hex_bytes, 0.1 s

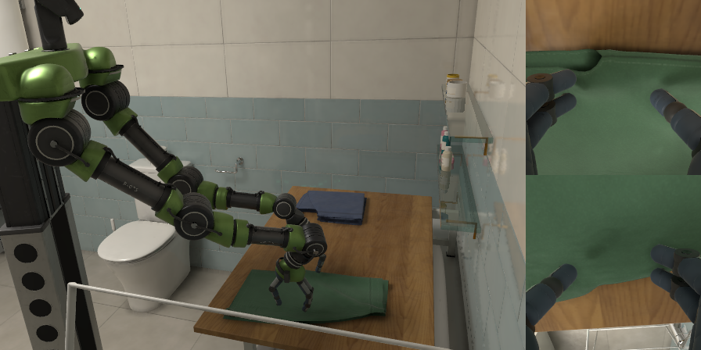R 44 862 1160, 2 100 -1, 95 -2 -30, 65, tips 0 -41 145, 12 40 146, -12 41 147. L 104 861 1354, -1 100 1, 94 1 -33, 65, tips 0 42 145, 12 -40 146, -12 -41 146. Base. Camera 909, -2 35 93, 100 5 0

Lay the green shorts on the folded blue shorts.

8008008008008008007B380080080080080080080080080080780580E8008008007A4800800800800800800800800800800800800
